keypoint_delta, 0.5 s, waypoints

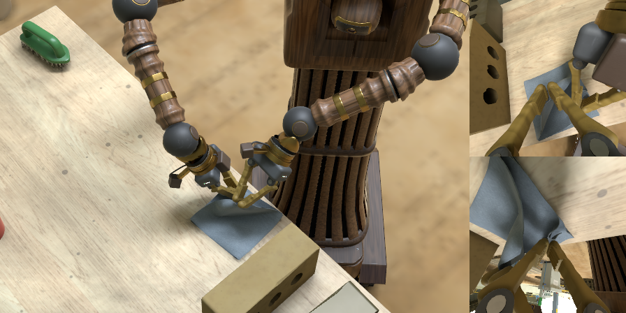R 4 1381 891, 51 86 -2, 4 0 100, 0. L 23 1335 834, -56 70 -44, -62 0 79, 2. Camera 1422, 0 82 58, 100 -1 0

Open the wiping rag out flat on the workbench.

R500516500499499489499499513 L500500500497500504502500496
